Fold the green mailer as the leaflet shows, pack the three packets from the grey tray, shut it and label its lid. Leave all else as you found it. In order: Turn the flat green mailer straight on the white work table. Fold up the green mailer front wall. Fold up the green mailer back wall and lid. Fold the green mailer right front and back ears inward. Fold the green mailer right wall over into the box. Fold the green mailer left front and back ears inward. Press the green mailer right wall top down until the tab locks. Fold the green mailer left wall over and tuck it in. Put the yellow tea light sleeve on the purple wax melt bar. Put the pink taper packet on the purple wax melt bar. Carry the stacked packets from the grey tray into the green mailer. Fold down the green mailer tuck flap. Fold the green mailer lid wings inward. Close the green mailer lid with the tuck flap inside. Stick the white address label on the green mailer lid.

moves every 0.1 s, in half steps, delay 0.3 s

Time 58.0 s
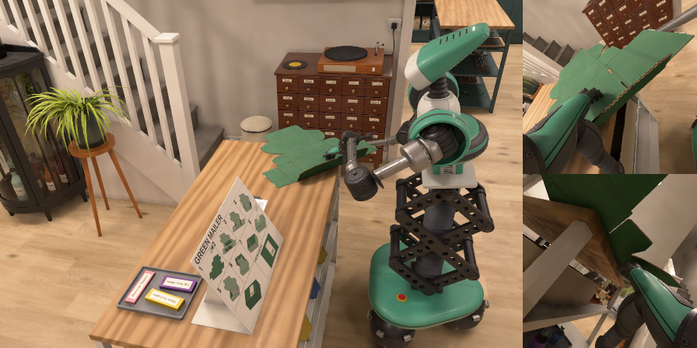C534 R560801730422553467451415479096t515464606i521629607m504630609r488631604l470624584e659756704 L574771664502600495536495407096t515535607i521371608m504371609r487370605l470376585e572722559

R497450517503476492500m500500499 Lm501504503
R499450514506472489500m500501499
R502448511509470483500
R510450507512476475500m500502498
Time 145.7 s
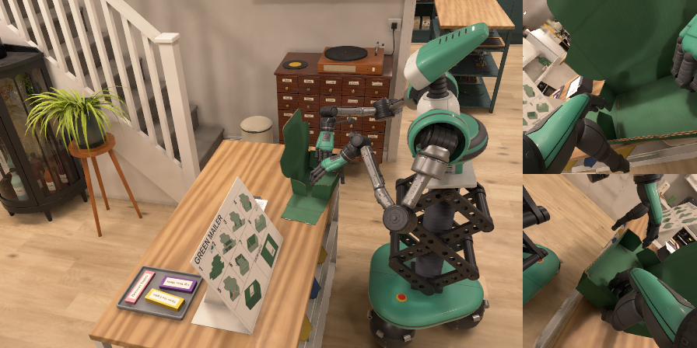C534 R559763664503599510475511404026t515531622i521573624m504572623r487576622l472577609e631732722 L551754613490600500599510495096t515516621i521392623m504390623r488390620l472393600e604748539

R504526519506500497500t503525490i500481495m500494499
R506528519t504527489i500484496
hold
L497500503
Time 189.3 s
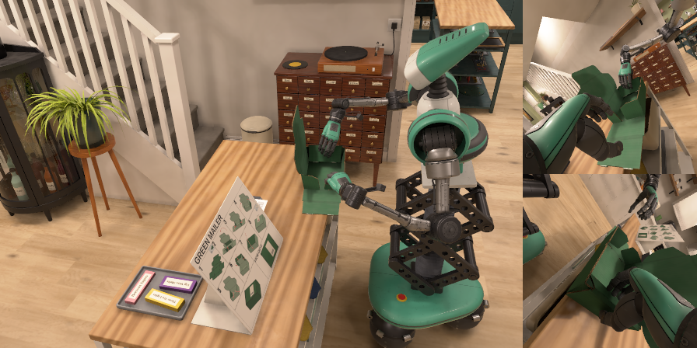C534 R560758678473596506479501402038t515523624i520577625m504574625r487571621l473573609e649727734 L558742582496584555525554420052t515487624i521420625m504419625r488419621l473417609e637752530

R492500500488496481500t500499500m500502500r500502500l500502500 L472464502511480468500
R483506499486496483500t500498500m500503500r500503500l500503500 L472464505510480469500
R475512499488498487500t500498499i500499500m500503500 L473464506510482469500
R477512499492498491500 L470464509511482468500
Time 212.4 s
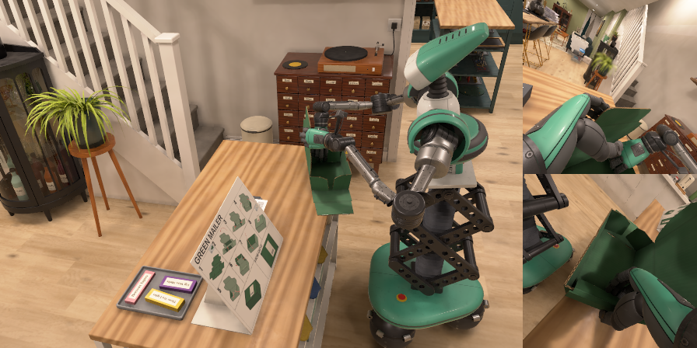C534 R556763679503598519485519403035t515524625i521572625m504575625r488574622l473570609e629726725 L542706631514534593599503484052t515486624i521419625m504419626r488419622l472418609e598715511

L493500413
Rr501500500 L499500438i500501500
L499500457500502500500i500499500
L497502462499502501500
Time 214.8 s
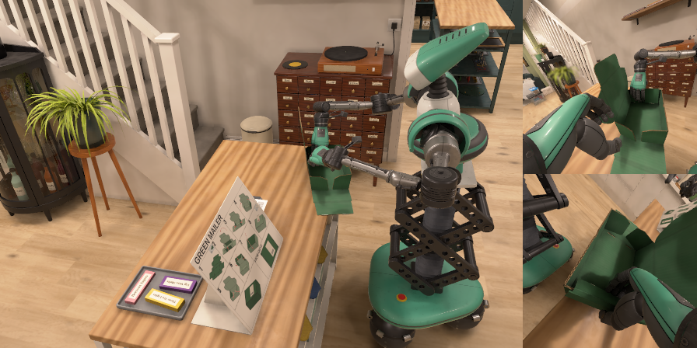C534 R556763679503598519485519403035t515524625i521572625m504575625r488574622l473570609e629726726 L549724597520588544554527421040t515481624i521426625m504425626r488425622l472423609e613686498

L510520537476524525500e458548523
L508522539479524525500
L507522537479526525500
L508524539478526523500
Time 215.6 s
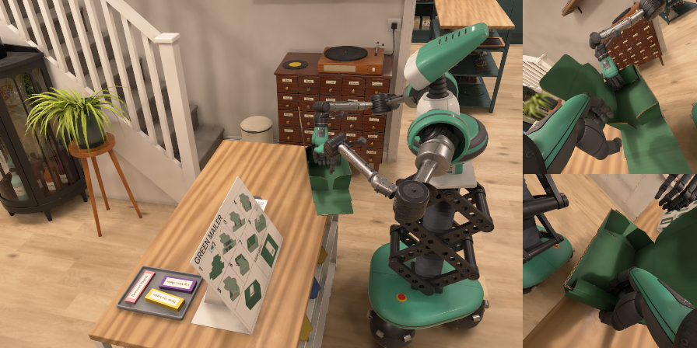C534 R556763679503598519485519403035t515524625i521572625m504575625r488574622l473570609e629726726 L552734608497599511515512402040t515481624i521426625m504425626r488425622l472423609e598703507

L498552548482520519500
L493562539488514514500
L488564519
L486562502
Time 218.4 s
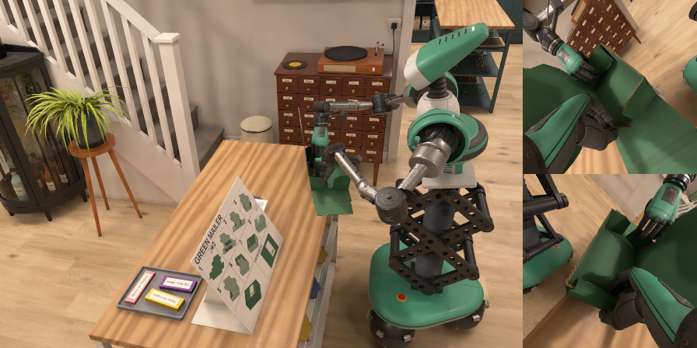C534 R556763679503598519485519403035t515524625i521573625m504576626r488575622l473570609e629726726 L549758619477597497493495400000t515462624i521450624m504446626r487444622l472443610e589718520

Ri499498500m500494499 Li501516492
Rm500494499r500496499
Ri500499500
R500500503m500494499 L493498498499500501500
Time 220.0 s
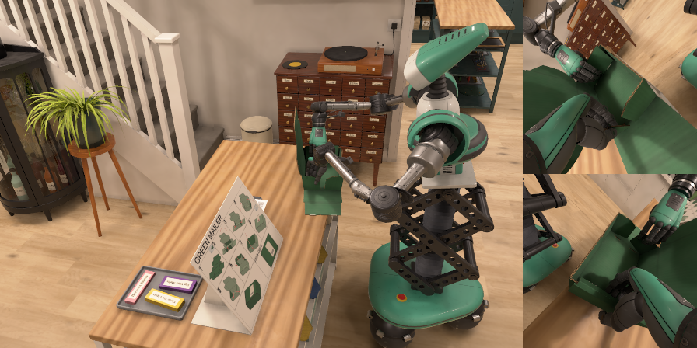C534 R553763679503598519485519403035t515522625i521572626m503572625r487571621l473574609e628725725 L541758621474596499483495402000t514461624i522450624m502447625r487445621l472445609e585719525

Rr500501500 L506518495501498516500
R499500501 L504514496501498510500
Rm500497499 L499512496i498515492l498500500
hold
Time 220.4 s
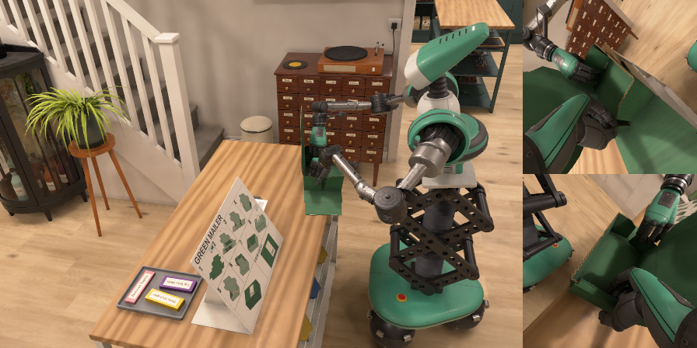C534 R553763679503598519485519403034t515522625i521572626m504570625r487572621l473574609e628725725 L543759621465594500484494401000t514461624i522450624m505448625r487446621l473446609e588718522

Rm500498499
hold
hold
R499504499496494501500t500504499i500498500m500499500r500495500l499495500
R499508496490490501500t501508498i500496499r500493500l499494500
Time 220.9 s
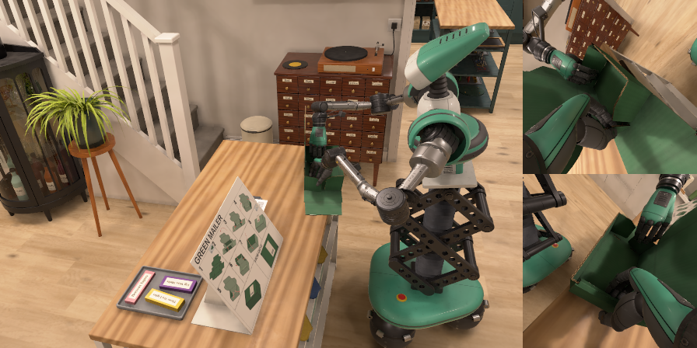C534 R553763679503598519485519403034t515522625i521572626m504571625r487572621l473574609e628725724 L544760621460592501484494401000t514461624i520450624m506448625r488446621l472445609e589718520

R499510496492492500500t501508498r500495500l500495500
R500510497i500497499m500499500r500497500 Lt507469484l500502500
R501508499503498500500t500506499m500499500r500499500
R500508500508500500500t500507499i500498500m500499500
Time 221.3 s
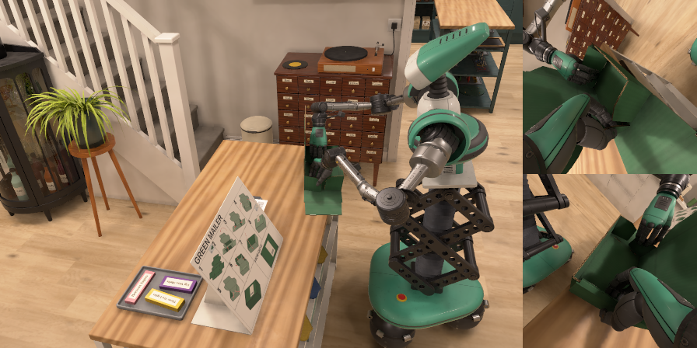C534 R553763679502599515489515402028t515526624i521569625m504570625r487567621l472569609e628726724 L544760621460592501485494401000t514461624i520450624m506448625r487446621l472445609e589718520

R500508500511500498500t500508499i500497500m500499500
R499508501511500498500t501508499i500496500m500498500r500499500l500499500
R500508503t501510498i500495499m500497499r500498500l500498500
R498508504506500500500t501511497i500494499m500497499l500498500
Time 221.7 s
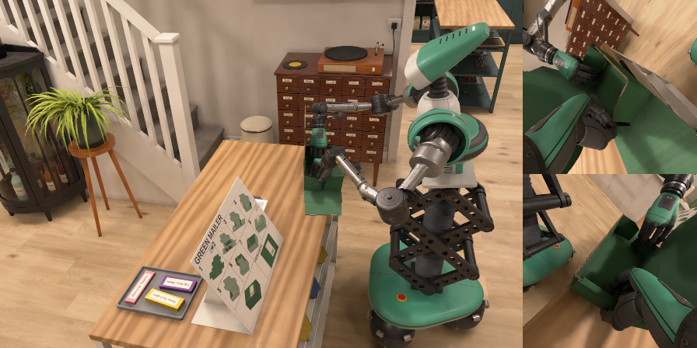C534 R553765679501598518490518402025t515528623i521568625m504569625r487566621l473568609e628726724 L543760621460592501485494401000t514461624i520450624m506448625r487446621l472446609e589718520

R500510506507500499500t501512497i499493499m500496500r500498499l500498500
R500508506t501512497m500496500r500497499
R500508506t501513496i500492498m500496499l500499500
Rt501514496i500491498m500495499l500498500
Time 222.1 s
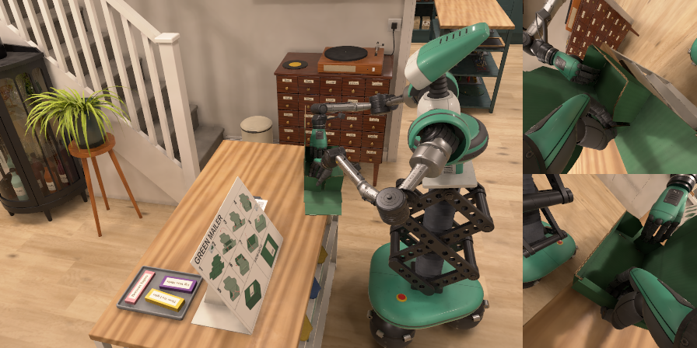C534 R553765680502597522490523403021t515531623i521566625m504567624r487565621l473566609e627726724 L543760621460592501484494401000t514461624i520450624m506448625r487446621l472446609e589718520

Rt501515495i500490497
hold
Rt502517495i499490497m500495498r501498500 Lt508469485m499513493l501502499
hold
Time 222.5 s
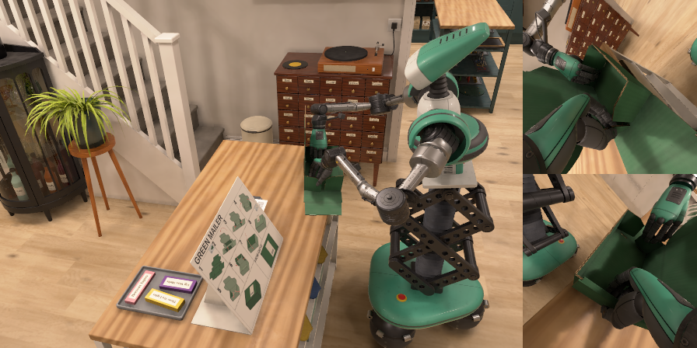C534 R553765680502597524491524403018t515532623i521565625m504566625r487564621l473564609e627725724 L543760621460592501484494401000t514461624i520450624m506448625r487446621l472446609e589718520

Rt502518494i500489497m500494498r500497499
Rt502519493i500488497l500499500
hold
Rt502521492i499487496m500493498
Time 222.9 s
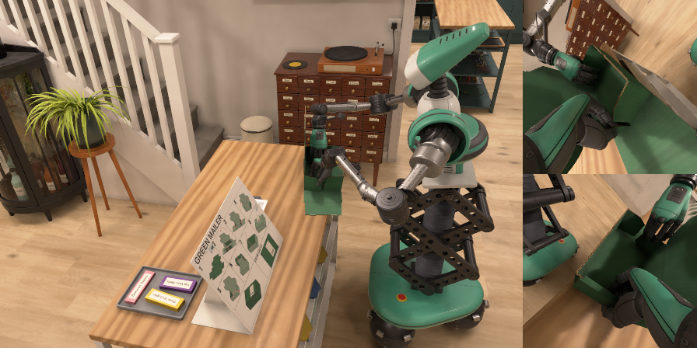C534 R554765680502597524491524403015t515534623i521564624m504565625r488563621l473563609e627725724 L543760621460592501484494401000t514461624i520450624m506448625r488446621l473446609e589718520

Rt502522492i499486496r501497499
Rt502517494i499489497m500495498r500498500
R499504501t501506498i500497499m500499499r500499500
R499502501t500501500i500499500m500499500l500499500
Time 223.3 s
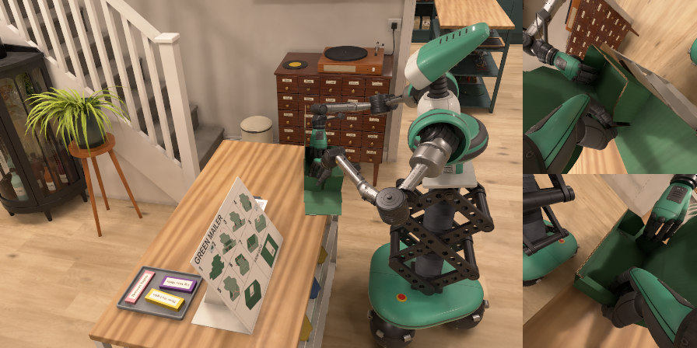C534 R554765680502597524491524403014t515534623i521563625m504564625r487562621l473562609e627725724 L543760621460592501484494401000t515461624i520450624m506448625r488446621l473446609e589718520

hold
R500502503t500501500i500499500m501500500r500501501
Rt501512497i500494498m500497499
R500504506t503523492i500488496m500494498r500498500
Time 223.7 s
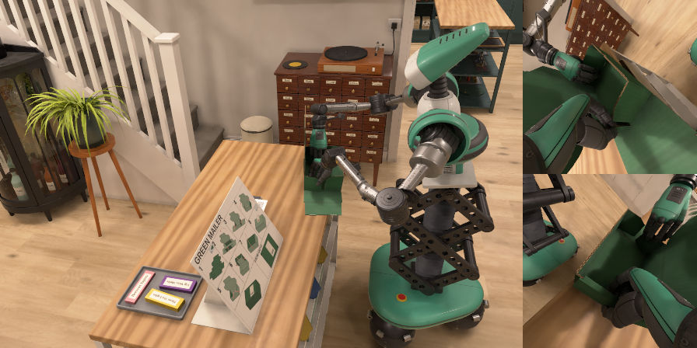C534 R554765680502597524491524403017t515533623i521564625m504565625r487563621l473562609e627725724 L543760621460592501484494401000t514461624i520450624m506448625r488446621l473446609e589718520

Rt504532485i499482493m500491496r501495498
Rr501494498 Lt508469485m499514492r501505498
R499502499t504525487i499482493m501490496r501494498l499499500 L499508496
Rt504523489 Lm500512493
Ri500482493 Lt509469485m503509495
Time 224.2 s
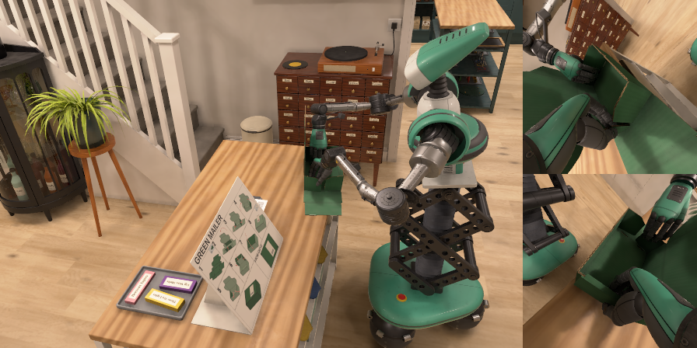C534 R554766681502597524490524403008t515540622i521562625m504563625r488562621l473561609e627725724 L543760621460592501485494401000t515461624i520450624m506448625r488447621l473447608e589718520

Rt504524488
hold
Lm500512493l499500500
hold
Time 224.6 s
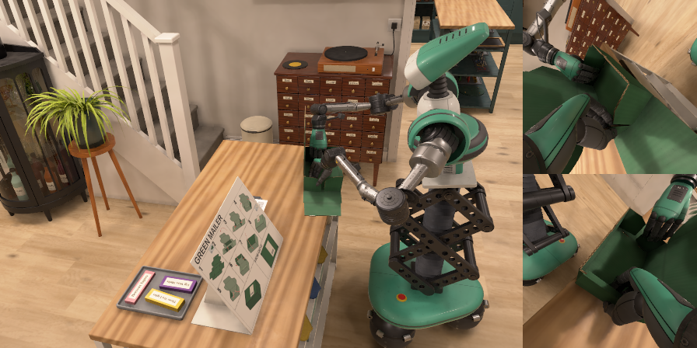C534 R554766681502597524491524403005t515541622i521561624m505561624r488561621l472561609e627725724 L543760621460592501485494401000t514461624i520450624m502448625r488447621l473447608e589718520

Lm502511494
Lm504509495
hold
R500502500501502501500t503522490i499485495m500492497l500499500 Lm501512493
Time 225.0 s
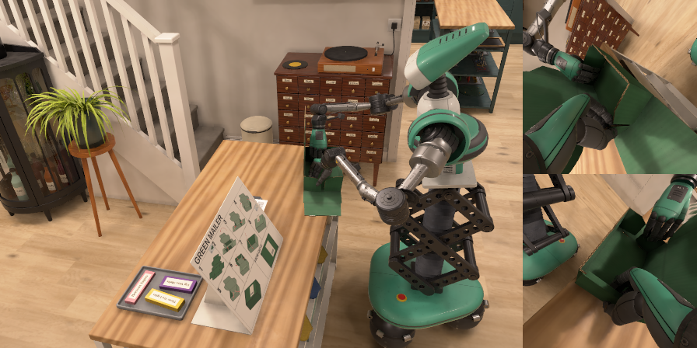C534 R553766681502597524491524403005t516541622i521561624m505561624r488560621l472560609e627725724 L543760621460592501485494401000t514461624i520450624m501448625r488447621l472447608e589718520

R501500501498500513500t502516494i499488497m500493498r500496499
R504500502495500527500t502512496i499490497m500495498r500497499e543504528 Lm499513492
R504500502492500535500t502509497i500492497m500495498 Lm498514492
R504502502493500537500t502508497m500496498
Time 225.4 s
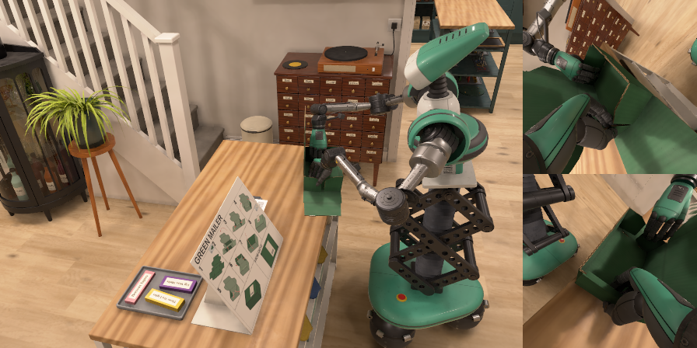C534 R553766681502597524490524404005t516541622i521561624m505561624r488560621l472560609e627725724 L543760621460592501485494401000t515461624i520450624m506448625r488447621l472447608e589718520

R504502502493500537500t502507498i500493498m500497499r500498499 Lm501511494l501501500
R506504503493498537500t502506498i499494498 Lm502509495l501500500
R506506503493496537500i499495499 Lm501511494
R506508503496496537500r500499500l500499500 Lm500513493
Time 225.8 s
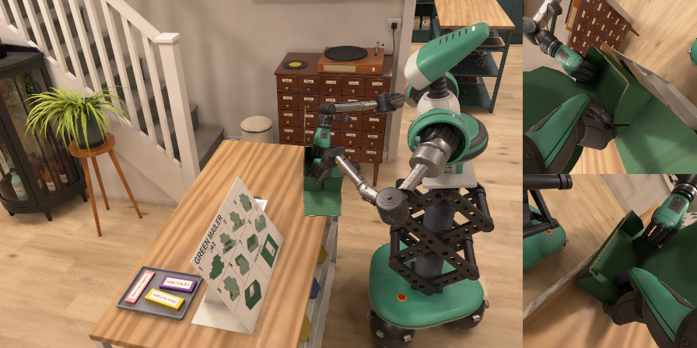C534 R554766681482596520486518403006t515539623i521560625m504561625r488560621l472560609e636727729 L543760621460592501485494401000t514461624i520450624m503449625r488447621l472447608e589718520

R506508503496498537500t502506498 Lm501511494
R506512503496498534500 Lm502509495
R503516503498498527500r500498499
R500522503501498518500 Lt508470485m500512493r500503499
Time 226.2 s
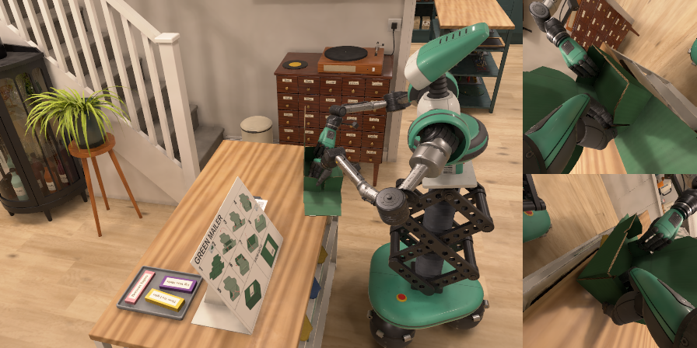C534 R554766680458590516485510402007t515539623i521560625m504561625r488560621l472559609e649728734 L543760621460592501485494401000t514461624i520450624m502448625r488447621l473447608e589718520

R494522503501500516500 Lm502511494
R493524504502500517500i500496499m500499500 Lm503509495
R491524505504500519500t500508498r500501501
R491526508502500517500 Lm501512494r501504498
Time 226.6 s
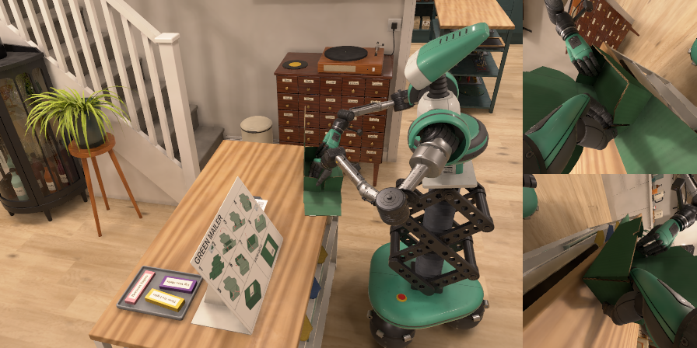C534 R554767680442580513485505401007t516538623i521560625m504560624r488560621l472559609e657728736 L543760621460592501485494401000t514461624i520450624m501448625r488447621l473447608e589718520

R493528507501498516500
Rr500499500
hold
hold
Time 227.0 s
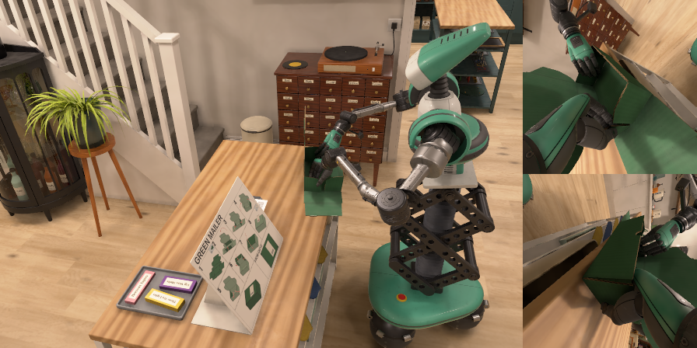C534 R553767680436575515483506402008t517537624i521559625m504560625r488561621l472559609e659728736 L544760620460592501485494401000t514461624i520450624m503448625r488447621l473447608e589718520

R494532508r500499500
R494534508
R494536508
R494534508
R493522507r500499500
R494510505500496508500i500496499m500498500
R494498503497494497500
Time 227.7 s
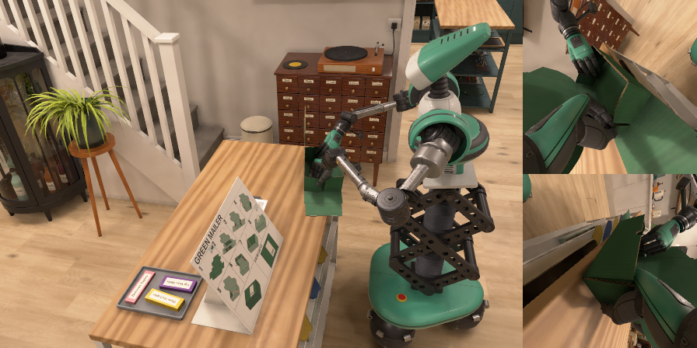C534 R553767680436575516483506402007t517537624i521559625m504560625r488560622l472559609e659728736 L544760620460592501485494401000t515461624i520450624m504448625r488447621l473447608e589718520

R496488501496494481500t499506498i500497499
R494484500498496472500t500502499i500499499m500500499 Lt508470486m501511494r500502499
R496484498500500467500t500499500i500501500r500501500l500501500
R496492498501502477500t500498500m500502500
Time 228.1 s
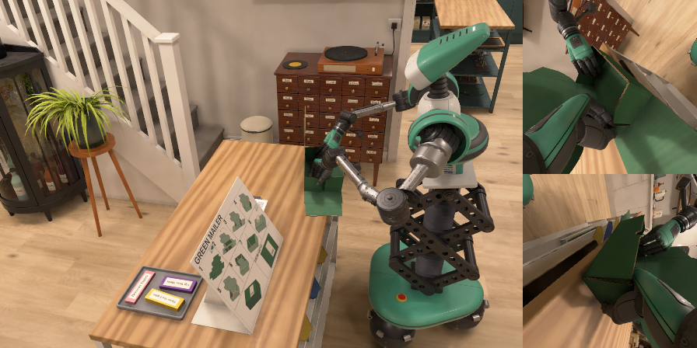C534 R553767680438577515484507402007t517538623i521559625m504560625r487560622l472559609e658728736 L544760620460592501485494401000t515461624i520450624m504449625r488447621l473447608e589719520

R499496499t500498500i500501500m500502500r500502500l500502500 Lm499512493
Rt500498500i500502500m500503500r500503500l500503500
Rt500493500i500505500m500505500r500505499l500508500
R499500501t499493500i499505499m500505500r500505500l500508500
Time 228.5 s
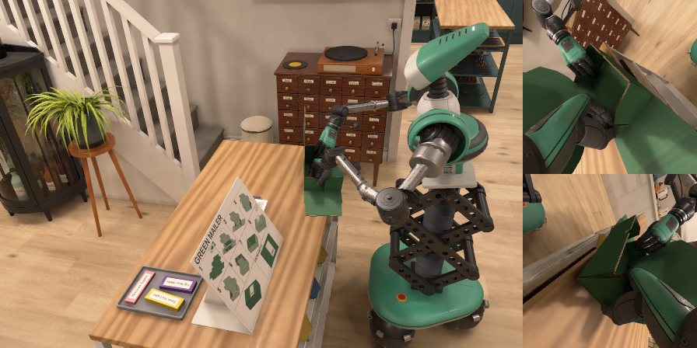C534 R553764680454588514486509401011t517536624i521561625m504562625r487561622l472560609e649727734 L543760620460592501485494401000t516461624i520450624m506449625r488448620l473447608e589718520

Rt499494500i499504499l500506500
Ri500502500r500502500
Ri500501500
hold
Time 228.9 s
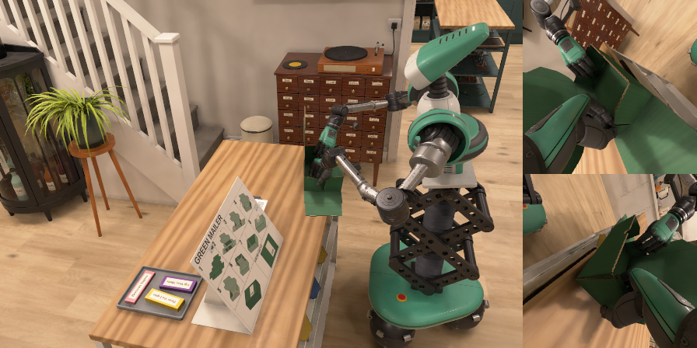C534 R553764680455588515486509401023t516530624i521568625m504567625r487566621l472567609e649727734 L543760621460592501485494401000t515461624i520450624m505449625r488448620l473447608e589718520

Ri500499500
Rt499501500m500501500r500497500l500498500
Ri500496500
R499502499t500503500i500499500m500499500
Rt501513497i500494499m500496499
Rt502523492i500488497m500493498r500497499
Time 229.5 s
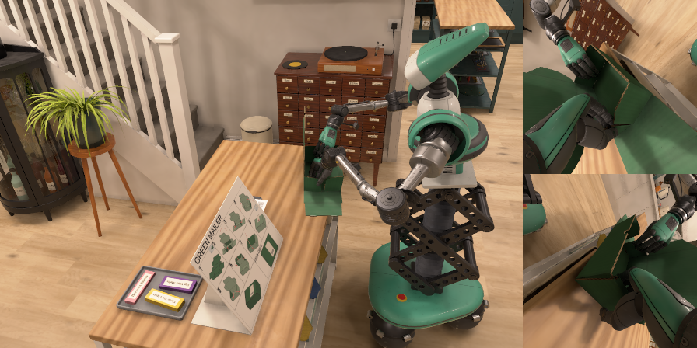C534 R553764680455588515486509401027t515528624i521570625m504570625r487567622l472568609e649727734 L543760621460592501485494401000t515461624i520450624m505449625r488448620l473447608e589718520

Rt503524490i500486496m500493498r500496499
Rt502515494m500494499l500499500 Lt507470486i499516492m500511494
Rt500503500i499496499m500497500r500499500l500496500
Ri499496499r500499500 Lm501509495
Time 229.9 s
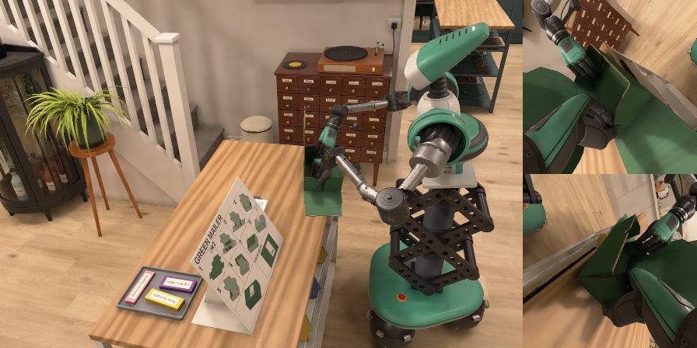C534 R553765680455588515486509401009t516540621i521564624m504565624r487564621l472568609e649727734 L543760621460592501485494401000t515461624i520449624m504449625r488448620l473447608e589718520

Rt501511496i499492498m500496499r501498500 Li497513494m503507497
R500502500t502516493i500491497
Rt503521490i500488496m500494498r500497499 Lt505470486i496512494m502508496
R500502500t503521489m500494497r500496499 Lm501510495r499500500
